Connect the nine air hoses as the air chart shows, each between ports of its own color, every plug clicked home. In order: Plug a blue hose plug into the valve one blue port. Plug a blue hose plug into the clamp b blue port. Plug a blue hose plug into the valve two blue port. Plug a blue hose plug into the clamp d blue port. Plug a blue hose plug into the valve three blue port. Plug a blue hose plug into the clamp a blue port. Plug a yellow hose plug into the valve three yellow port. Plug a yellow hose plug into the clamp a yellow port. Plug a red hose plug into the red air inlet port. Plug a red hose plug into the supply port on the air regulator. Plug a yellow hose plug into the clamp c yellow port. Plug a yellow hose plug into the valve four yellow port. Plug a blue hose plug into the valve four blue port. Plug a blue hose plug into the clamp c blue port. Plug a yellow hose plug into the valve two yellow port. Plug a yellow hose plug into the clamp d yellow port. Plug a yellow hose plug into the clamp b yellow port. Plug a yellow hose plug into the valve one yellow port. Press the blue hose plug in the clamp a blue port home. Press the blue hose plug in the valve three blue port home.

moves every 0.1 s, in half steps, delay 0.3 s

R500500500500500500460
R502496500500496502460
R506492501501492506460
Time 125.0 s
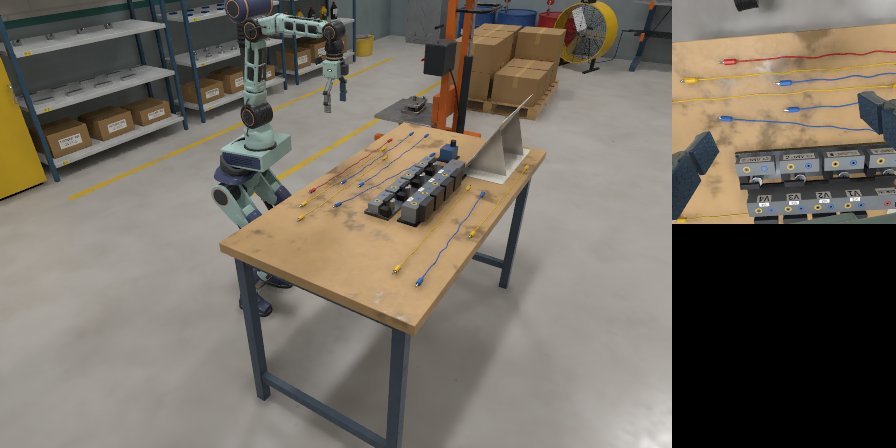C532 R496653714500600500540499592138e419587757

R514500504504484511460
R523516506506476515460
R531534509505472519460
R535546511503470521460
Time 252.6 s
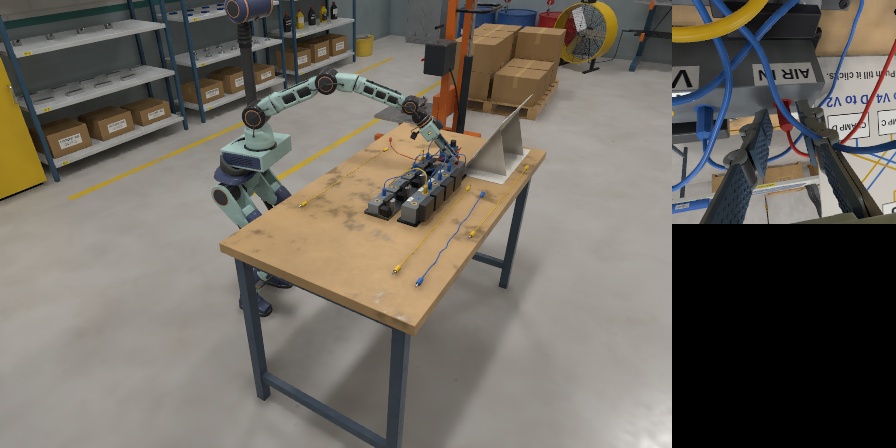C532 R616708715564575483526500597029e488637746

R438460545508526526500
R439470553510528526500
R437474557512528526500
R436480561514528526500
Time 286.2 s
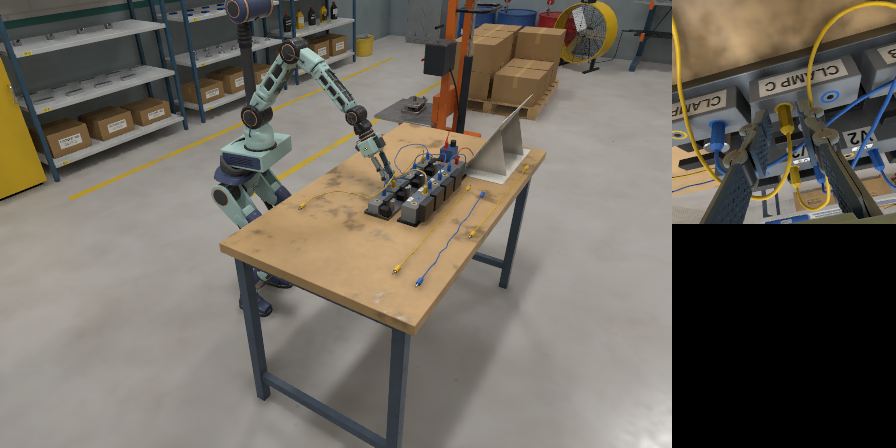C532 R548714678547583469556500583029e456604738

R472480510513472522500
R470484510510472524500
R468488509508472526500
R467492507508474526500
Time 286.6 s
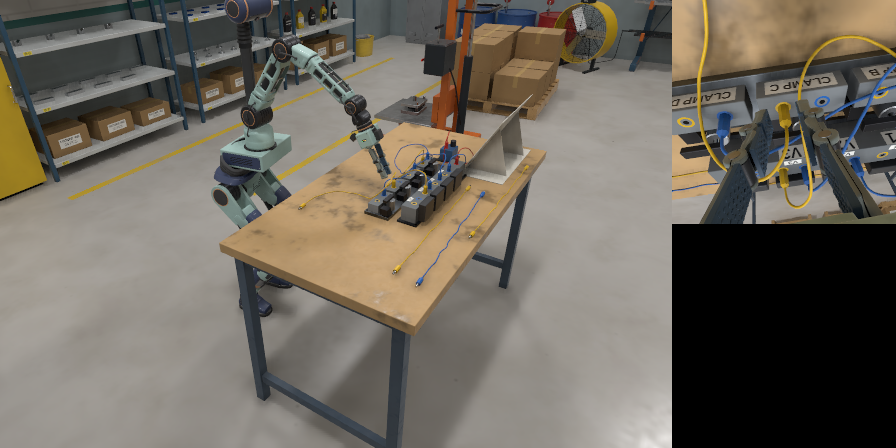C532 R543707681540590481543500590029e449602734

R463494506506474525500
R461496506504472525500
R461496506504472525500
R461496504502472527500
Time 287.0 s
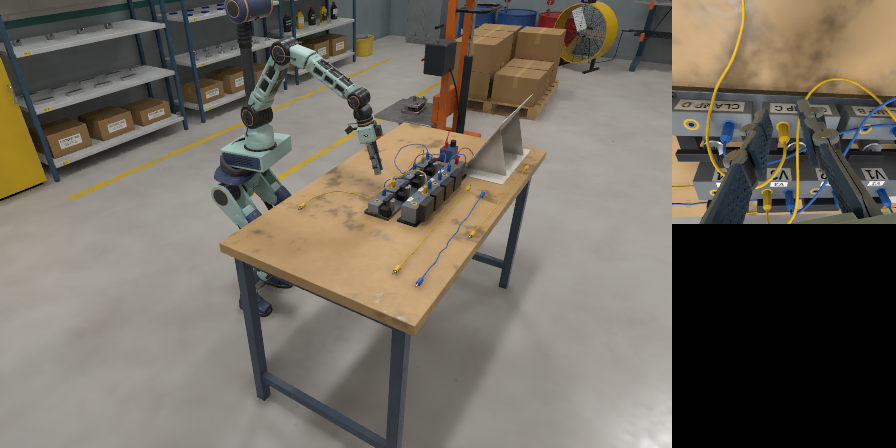C532 R536704683525597495523500597029e449603730

R461498504500474526500
R459498504500474526500
R455502501498474526500
R458504500496474524500
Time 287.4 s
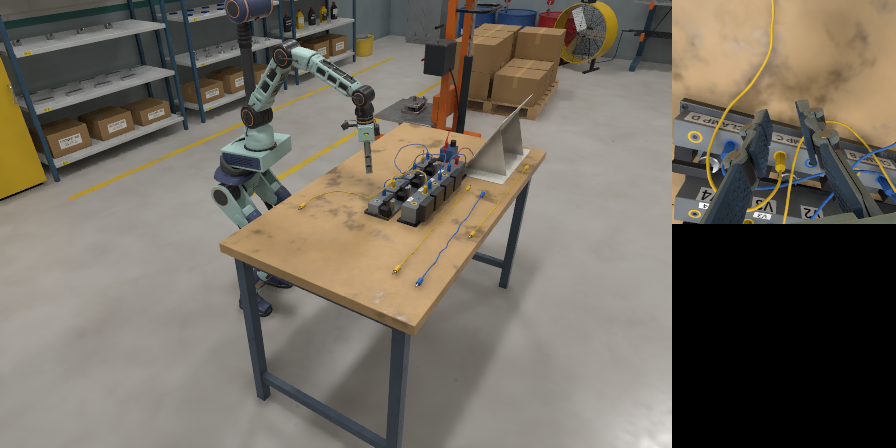C532 R527703684506600500501500600029e451606728

R456506499494472525500
R456506497494472525500
R454506497492472525500
R454508497490472525500
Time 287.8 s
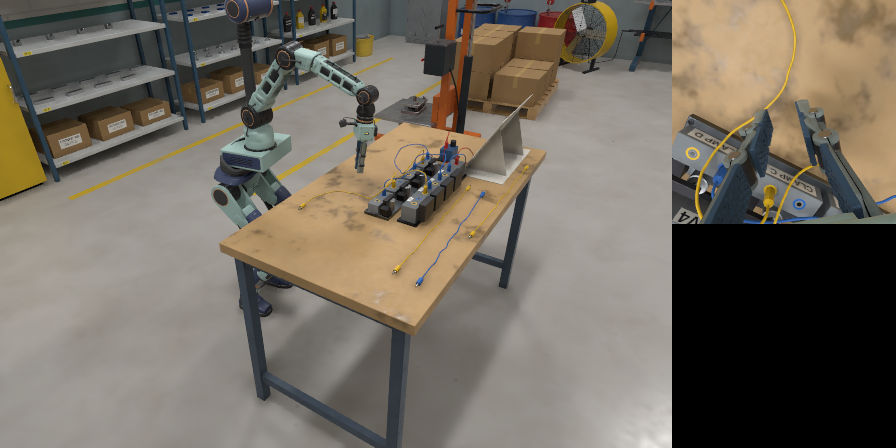C532 R517703685488599498481499598029e454607728

R454508497490472525500
R454510495490474523500
R452510495488474523500
R454510497486472522500
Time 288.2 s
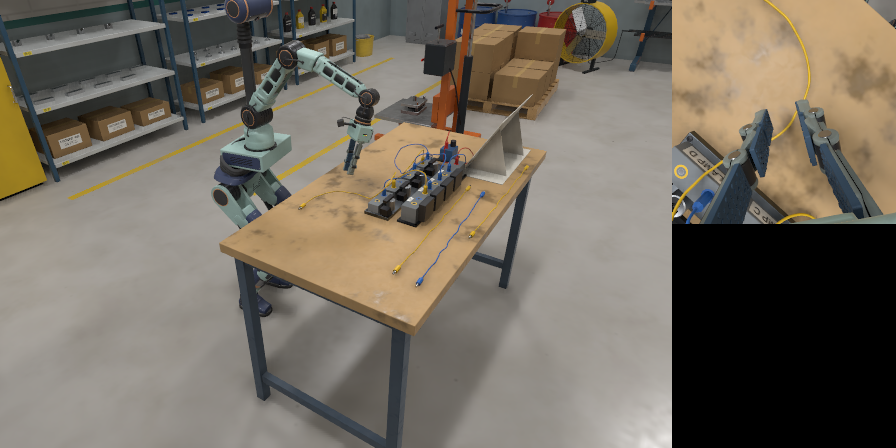C532 R507705684471595488460500592029e455606731

R454510497485472520500
R452512495483472520500
R453514493483472518500
R454514495483472518500
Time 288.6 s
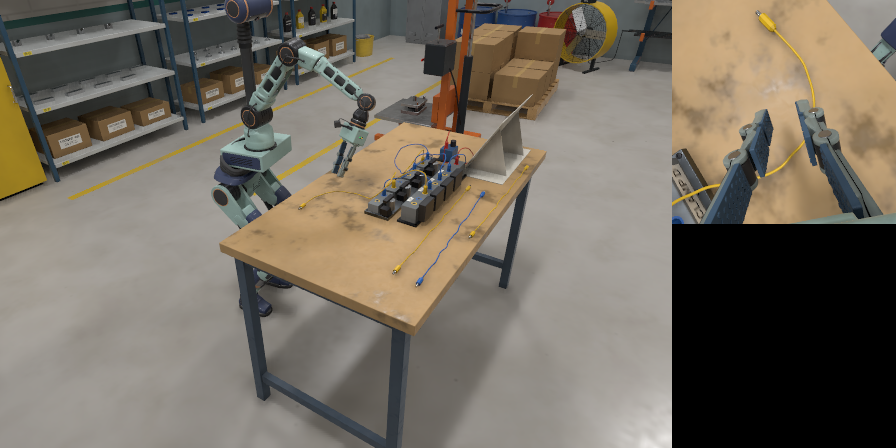C532 R497707683460587473442499582029e455605735

R454516495483472516500
R455518493483472516500
R455522493482472513500
R457526491480472511500
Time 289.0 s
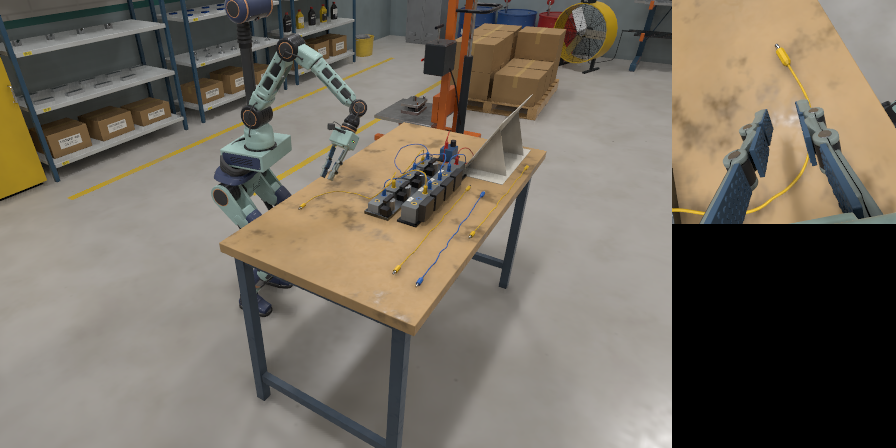C532 R486710681456576452426500567029e453602740

R461530492482476509500
R469532491489482508500
R477530492493490505500
R487524494498496502500
